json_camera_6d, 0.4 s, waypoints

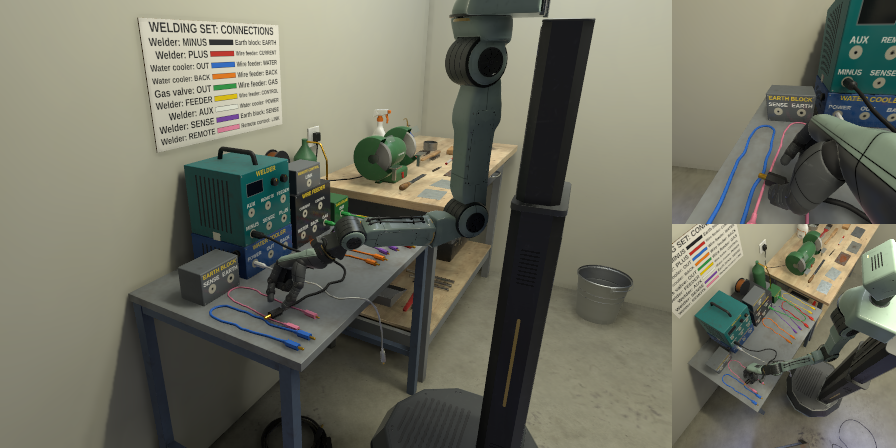R -152 201 1216, -37 92 -9, -75 -24 62, 20, tips 20 29 149, 20 84 150, 8 53 90, -13 48 80. Base. Camera 1480, 0 -93 -37
{"arm": {"position": [-0.152, 0.201, 1.216], "rotation": [-0.550, -0.296, -0.781, -0.749, -0.239, 0.618], "gripper": 0.020, "thumb": [0.020, 0.029, 0.149], "index": [0.020, 0.084, 0.150], "middle": [0.008, 0.053, 0.090], "ring": [-0.013, 0.048, 0.080]}, "base": [0.000, 0.000, 0.000]}

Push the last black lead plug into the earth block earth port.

{"arm": {"position": [-0.157, 0.222, 1.220], "rotation": [-0.682, -0.350, -0.643, -0.571, -0.295, 0.766], "gripper": 0.020, "thumb": [0.020, 0.029, 0.149], "index": [0.020, 0.084, 0.150], "middle": [0.008, 0.053, 0.089], "ring": [-0.013, 0.048, 0.080]}, "base": [0.000, 0.000, 0.000]}
